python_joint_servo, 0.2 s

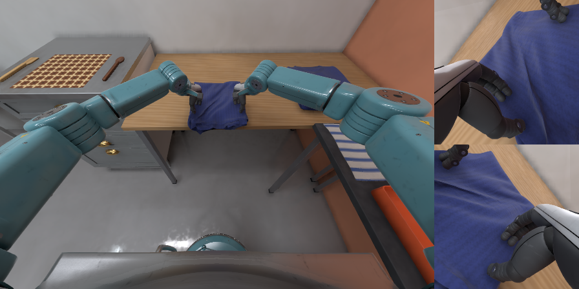R joints 90 19 -90 64 60 -51 39, 690 -97 841, 0 0 -100, 97 26 0, 44, tips 15 17 125, 21 76 125, 4 76 125. L joints 82 18 -75 65 50 -59 34, 686 94 839, 0 0 -100, -97 26 0, 44, tips 15 -18 124, 21 -77 125, 4 -76 125. Torso joints 233. Base. Head 0 55. Camera 171 0 1276, 57 0 -82, 0 -100 0
right.servo_j([1.574, 0.339, -1.564, 1.115, 1.040, -0.897, 0.685])
right.gripper.move(0.044)
right.move_thumb(0.015, 0.017, 0.125)
right.move_index(0.021, 0.076, 0.125)
right.move_middle(0.004, 0.076, 0.125)
left.servo_j([1.439, 0.320, -1.308, 1.131, 0.877, -1.025, 0.602])
left.gripper.move(0.044)
left.move_thumb(0.015, -0.018, 0.124)
left.move_index(0.021, -0.077, 0.125)
left.move_middle(0.004, -0.076, 0.125)
torso.move(0.233)
base.move(0.000, 0.000, 0.000)
head.move(0.001, 0.959)

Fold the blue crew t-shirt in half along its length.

right.servo_j([1.572, 0.338, -1.564, 1.114, 1.039, -0.895, 0.685])
right.move_thumb(0.016, 0.017, 0.125)
left.servo_j([1.437, 0.320, -1.309, 1.130, 0.875, -1.023, 0.604])
